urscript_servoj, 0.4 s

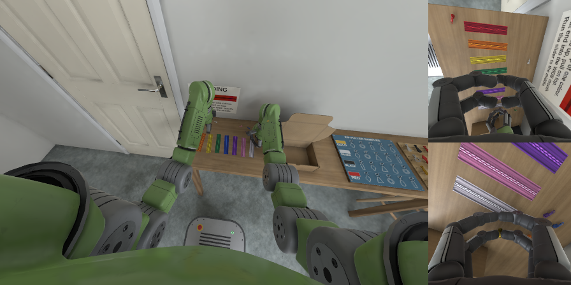R joints -2 21 32 45 139 120 112, 609 -179 22, 1 0 -100, 88 48 1, 0, tips 18 -8 130, 18 5 130, -18 9 131, -18 -9 132. L joints -11 5 54 65 120 144 -47, 582 110 167, 22 0 -98, 98 0 22, 0, tips 0 0 146, 18 -11 108, -18 -11 109, -18 11 109. Torso joints 710. Base. Camera 105 9 744, 54 7 -84, 13 -99 0
servoj([-0.0351, 0.3671, 0.5640, 0.7807, 2.4273, 2.0985, 1.9612]) # right
rq_move(255) # right
set_thumb([0.018, -0.008, 0.130]) # right
set_index([0.018, 0.005, 0.130]) # right
set_middle([-0.018, 0.009, 0.131]) # right
set_ring([-0.018, -0.009, 0.132]) # right
servoj([-0.1933, 0.0903, 0.9446, 1.1266, 2.1000, 2.5188, -0.8269]) # left
rq_move(255) # left
set_thumb([0.000, 0.000, 0.146]) # left
set_index([0.018, -0.011, 0.108]) # left
set_middle([-0.018, -0.011, 0.109]) # left
set_ring([-0.018, 0.011, 0.109]) # left
set_torso([0.710])
set_base([0.000, 0.000, 0.0000])

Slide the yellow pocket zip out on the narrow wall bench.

servoj([-0.0439, 0.2956, 0.6653, 0.7621, 2.4132, 2.1179, 1.3891]) # right
set_thumb([0.018, -0.007, 0.129]) # right
set_index([0.018, 0.003, 0.129]) # right
set_middle([-0.018, 0.004, 0.129]) # right
set_ring([-0.018, -0.004, 0.129]) # right
set_middle([-0.018, -0.012, 0.109]) # left
set_ring([-0.018, 0.012, 0.109]) # left
